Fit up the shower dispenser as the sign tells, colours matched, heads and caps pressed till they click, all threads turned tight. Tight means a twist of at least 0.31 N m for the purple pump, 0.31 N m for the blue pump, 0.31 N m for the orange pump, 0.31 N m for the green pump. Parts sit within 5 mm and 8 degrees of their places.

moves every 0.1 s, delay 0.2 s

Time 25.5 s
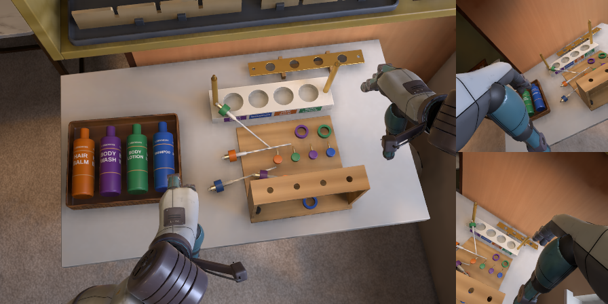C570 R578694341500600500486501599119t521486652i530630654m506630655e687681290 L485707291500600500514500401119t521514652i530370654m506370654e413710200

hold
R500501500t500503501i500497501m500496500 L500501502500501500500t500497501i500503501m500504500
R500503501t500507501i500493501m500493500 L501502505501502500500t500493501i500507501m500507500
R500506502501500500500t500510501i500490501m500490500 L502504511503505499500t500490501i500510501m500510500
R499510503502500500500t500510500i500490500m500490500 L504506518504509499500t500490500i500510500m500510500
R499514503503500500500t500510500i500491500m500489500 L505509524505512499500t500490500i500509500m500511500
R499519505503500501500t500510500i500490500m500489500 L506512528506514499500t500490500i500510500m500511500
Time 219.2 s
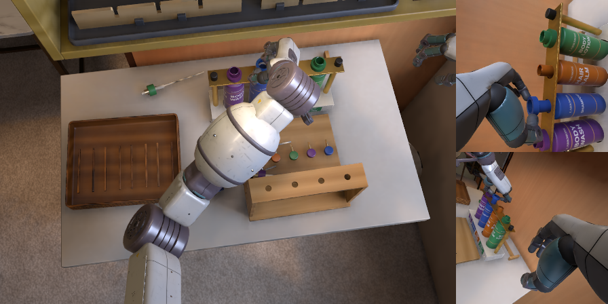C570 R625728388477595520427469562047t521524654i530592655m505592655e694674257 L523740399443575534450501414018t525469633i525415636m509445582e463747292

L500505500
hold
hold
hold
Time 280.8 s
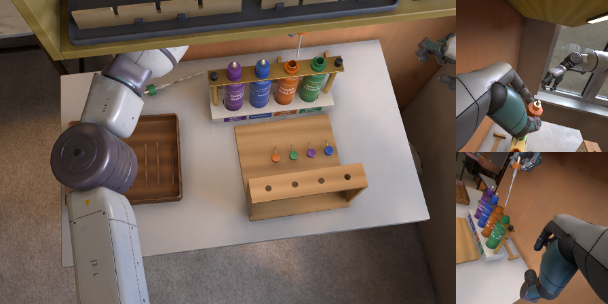C570 R625728388476595520428469562028t524524633i525591635m509554593e694673257 L542694398551567446418518445015t521466653i523419655m509444579e446680314

L501499506494495503500t501486497i502513497
L501501503497497502500t501488497i502512497
Lt501493498i501507498
Lt501495499i501505499
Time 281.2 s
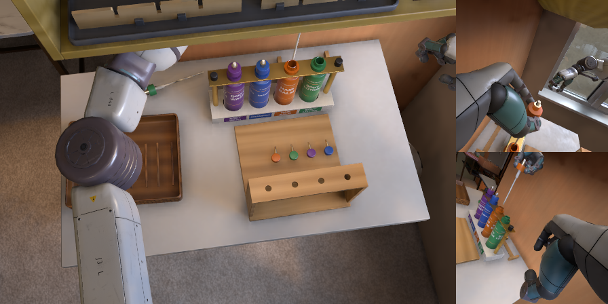C570 R625728388476595520428469562028t524524633i525591635m509554593e694673257 L542693402553563443424505435015t521466653i523419655m509444579e449676315

Lt501494499
hold
hold
L501504501
L502509501499500500500
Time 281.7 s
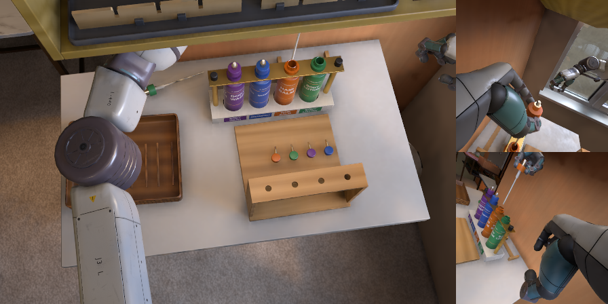C570 R625728388476595520428469562028t524524633i525591635m509554593e694673257 L542693402553563443424504435015t521467653i523418655m509444579e449676315

L502514501
L500517500499500500500
L499524500
L499532500e499514499
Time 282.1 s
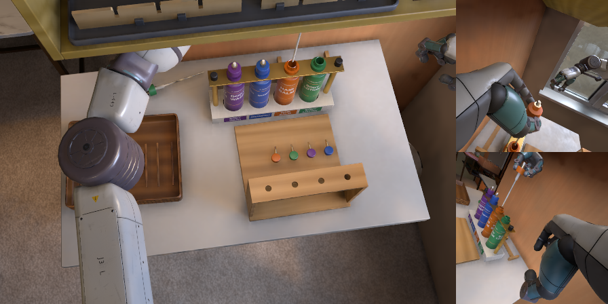C570 R625728388476595520428469562028t524524633i525591635m509554593e694673257 L543697402553562442424504435015t521467653i523418655m509444579e450679315

L500539500e500517499
L500542500e502520499
L500543500e503523499
L500543500e505522499
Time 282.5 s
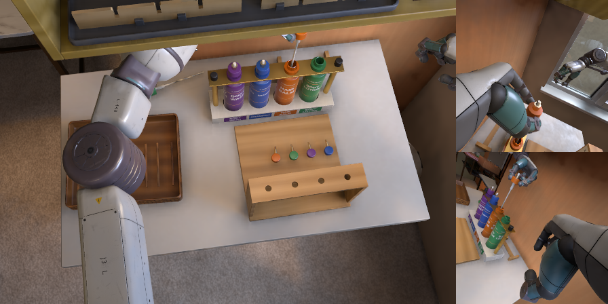C570 R625728388476595520428469562028t524524633i525591635m509554593e694673257 L543710402553562442424504435015t521467653i523418655m509444579e450686314

L500544500e506521498
L500540500e507519498
L501532500e507516499
L501522500
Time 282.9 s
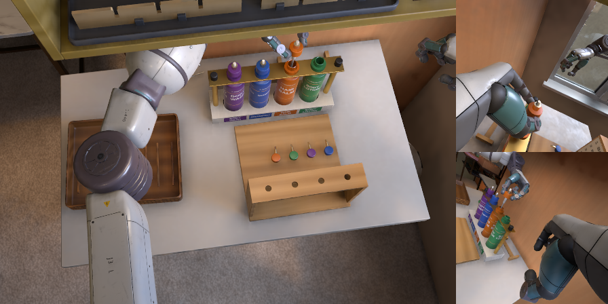C570 R625728388476595520428469562028t524524633i525591635m509554593e694673257 L542726402553562442424504435015t521467653i523418655m509444579e452692314

L500510500t501493499i500507499
Lt501494499i500506499
hold
L500500500i501506498
